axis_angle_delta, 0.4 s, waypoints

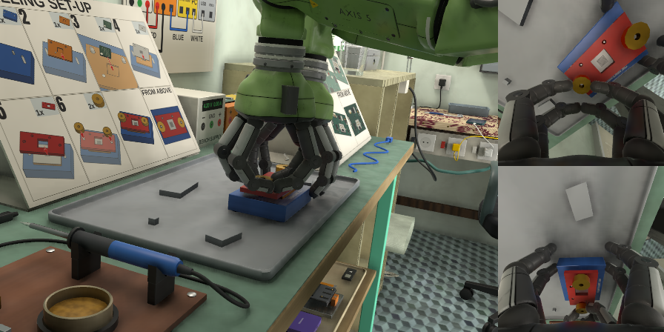R 451 -69 25, 1 14 -99, -100 1 0, 72, tips 18 -44 147, 18 44 146, -18 45 146, -18 -45 146. L 440 51 43, 0 0 -100, -73 -69 0, 22, tips 18 19 131, 18 -19 131, -18 -7 130, -18 7 130. Base. Camera 231 619 222, 37 -90 -24, -91 -40 8

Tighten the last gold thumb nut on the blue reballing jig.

right position: 0.0 0.1 0.0; rotation: 0.17 -0.08 0.98 0.2; gripper: 7.2; thumb: 0.0 0.0 0.0; index: 0.0 0.0 0.0; middle: 0.0 -4.0 -0.9; ring: 0.0 4.0 -0.9
left position: -0.4 -1.4 0.0; rotation: 0.01 0.00 1.00 50.1; gripper: 3.5; thumb: 0.0 0.5 0.0; index: 0.0 -0.7 0.0; middle: 0.0 -1.6 0.0; ring: 0.0 1.6 0.1
base: -0.1 0.0 0.0
